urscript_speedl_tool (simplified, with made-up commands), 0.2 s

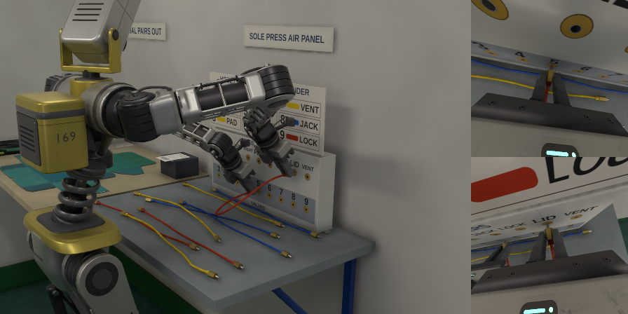R 156 444 1550, 46 81 35, 61 0 -80, 15. L 53 545 1684, 47 81 35, 59 0 -81, 15. Base. Camera 617, 0 25 97, 100 -1 0

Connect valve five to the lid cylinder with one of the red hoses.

right: speedl(in_tool([0.028, -0.003, 0.021, 0.00, 0.00, 0.00]), a=5)
right: rq_move(254)
left: speedl(in_tool([0.022, -0.001, 0.019, 0.00, 0.00, 0.00]), a=5)
left: rq_move(255)
set_base([0.000, 0.000, 0.00])
